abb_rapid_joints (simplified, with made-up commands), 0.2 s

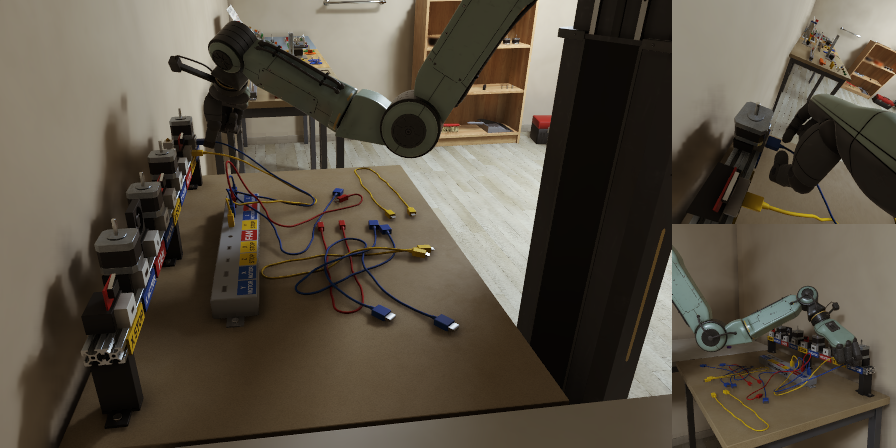R joints 37 22 94 -31 -89 70, 527 -450 99, 26 -10 -96, -32 -95 1, 10, tips 23 34 129, 24 72 131, 8 54 75, -14 52 68. Torso joints 642. Base. Camera 678 674 434, -32 -84 -43, -93 36 -1
MoveAbsJ [36.5,22.1,94.5,-31.1,-89.1,70.4], v10, fine, tool0;
g_MoveTo 9.7;
Set_thumb [23.3,34.1,128.6];
Set_index [24.0,72.0,130.9];
Set_middle [8.0,53.9,75.5];
Set_ring [-13.7,52.2,67.6];
Set_torso [641.5];
Set_base [0.0,0.0,0.0];

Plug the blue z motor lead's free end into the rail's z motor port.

MoveAbsJ [36.4,21.8,95.2,-31.1,-89.6,70.2], v30, fine, tool0;
g_MoveTo 13.0;
Set_thumb [22.3,33.1,128.6];
Set_index [23.0,77.0,130.9];
Set_middle [8.0,52.9,81.5];
Set_ring [-13.7,50.2,72.6];
Set_base [-0.1,0.0,0.0];
